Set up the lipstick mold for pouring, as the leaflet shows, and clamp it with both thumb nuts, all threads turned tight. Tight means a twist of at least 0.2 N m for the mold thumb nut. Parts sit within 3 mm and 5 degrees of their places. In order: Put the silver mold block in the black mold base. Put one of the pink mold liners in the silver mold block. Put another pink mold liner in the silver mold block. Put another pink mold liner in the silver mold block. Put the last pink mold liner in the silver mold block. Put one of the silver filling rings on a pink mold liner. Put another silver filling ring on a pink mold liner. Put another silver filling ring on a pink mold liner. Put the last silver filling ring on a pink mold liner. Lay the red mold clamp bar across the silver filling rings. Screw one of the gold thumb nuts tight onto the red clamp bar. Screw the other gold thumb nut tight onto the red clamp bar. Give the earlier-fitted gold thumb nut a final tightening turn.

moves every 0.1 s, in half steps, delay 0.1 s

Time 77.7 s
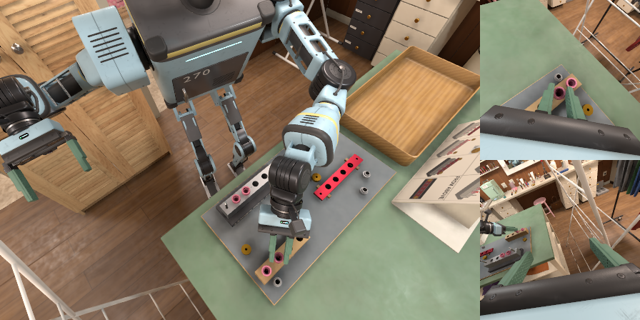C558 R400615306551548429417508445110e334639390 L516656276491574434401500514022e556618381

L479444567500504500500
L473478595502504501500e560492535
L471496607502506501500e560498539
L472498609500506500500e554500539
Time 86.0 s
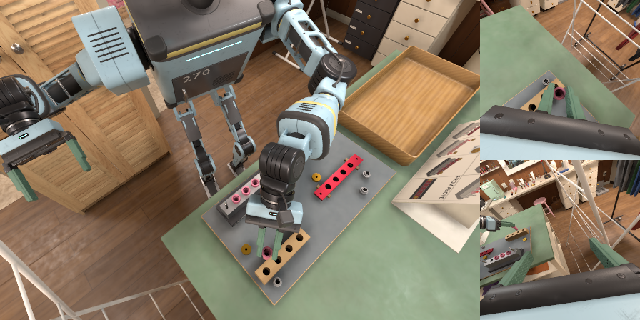C558 R400615306551548429417508445110e334639390 L509645281484574435403500523022e560612382

L499494613502524501500
L498496614502524501500
L500496615502526501500
L500494615502526501500
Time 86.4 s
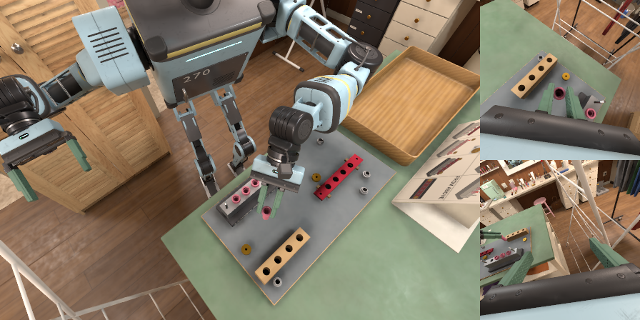C558 R400615306551548429417508445110e334639390 L509643303474574438408500538022e574613391

L500496615502524501500
L499504606502522501500e552502562
L498512591502520501500e543504556
L499518559502514501500e525508537
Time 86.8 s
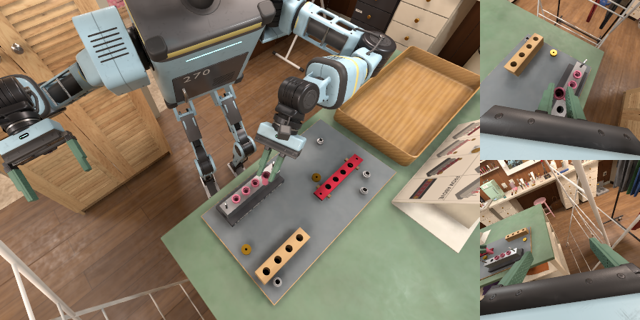C558 R400615306551548429417508445110e334639390 L509643326464574443415500553022e587614405

L499524525
L498520506
hold
hold
